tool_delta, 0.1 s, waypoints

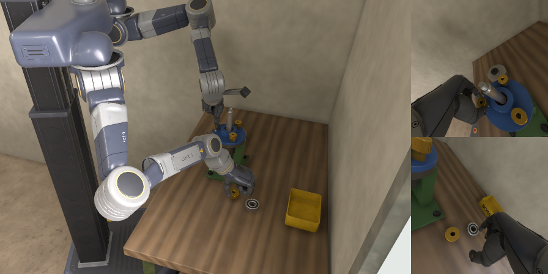R 125 749 742, 0 100 -1, 99 0 12, 32, tips 15 14 124, 15 79 125, 6 43 74, -10 40 66, -21 39 59. L 53 625 969, 0 100 0, -8 0 -100, 8, tips 17 -31 124, 15 -63 125, 7 -45 63, -10 -43 56, -22 -42 51. Base. Camera 821, 1 58 81, 100 -2 0

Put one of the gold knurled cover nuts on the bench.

R500500500500500500501t500499500m500500500r500500500l500500499 L500500496500500501492t502468486i506531486m500500500r500501501l501501501 B500500500
